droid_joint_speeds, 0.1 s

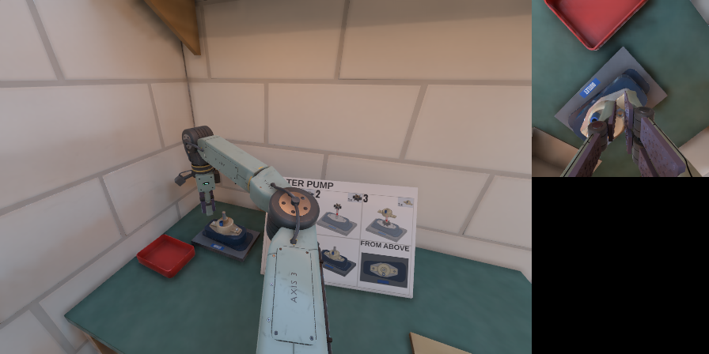R joints 16 104 -82 62 -81 103 -63, 832 169 136, 0 0 -100, 94 35 0, 9. Torso joints 603. Base. Camera 248 -3 544, 90 -3 -44, -4 -100 0

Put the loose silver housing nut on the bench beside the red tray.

[0.40, -0.10, 0.08, 1.05, 0.11, -0.14, 0.64, 0.95, 0.001, 0.000, 0.000, 0.00]
